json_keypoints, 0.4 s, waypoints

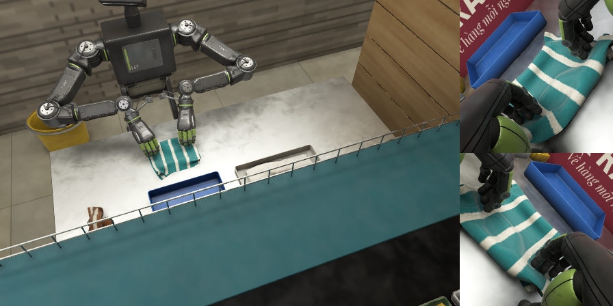R 434 -76 878, 10 4 -99, 93 34 11, 46, tips 15 16 124, 21 77 125, 4 77 125, -12 78 122, -27 80 110. L 433 71 880, 10 -4 -99, -93 34 -11, 45, tips 15 -17 125, 21 -77 125, 4 -77 125, -13 -77 122, -28 -79 110. Base. Camera 1592 -105 2164, -61 20 -77, 34 94 -2
{"right": {"points": [421.6, -81.3, 997.3, 403.3, -87.1, 874.4, 464.9, -64.9, 881.8], "thumb": [15.0, 16.2, 124.2], "index": [21.1, 77.0, 125.1], "middle": [3.8, 77.2, 125.4], "ring": [-12.5, 77.5, 121.5], "little": [-27.1, 79.6, 109.5]}, "left": {"points": [420.3, 75.5, 998.8, 402.3, 81.7, 876.0, 463.0, 59.7, 883.2], "thumb": [14.7, -17.0, 124.5], "index": [20.9, -76.9, 125.3], "middle": [3.9, -77.2, 125.1], "ring": [-12.6, -77.3, 121.7], "little": [-27.5, -79.5, 109.6]}, "base": [0.0, 0.0, 0.000]}

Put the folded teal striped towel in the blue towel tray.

{"right": {"points": [422.0, -81.4, 995.3, 405.0, -86.6, 872.6, 463.1, -65.7, 879.4], "thumb": [14.9, 19.5, 124.2], "index": [21.0, 76.3, 125.1], "middle": [3.8, 76.4, 125.4], "ring": [-12.5, 74.0, 121.5], "little": [-27.1, 76.7, 109.5]}, "left": {"points": [420.5, 76.1, 997.4, 404.1, 81.8, 874.7, 461.5, 61.1, 881.5], "thumb": [14.7, -20.5, 124.0], "index": [20.9, -75.4, 125.3], "middle": [4.0, -76.7, 125.1], "ring": [-12.6, -74.3, 121.7], "little": [-27.6, -77.0, 109.7]}}
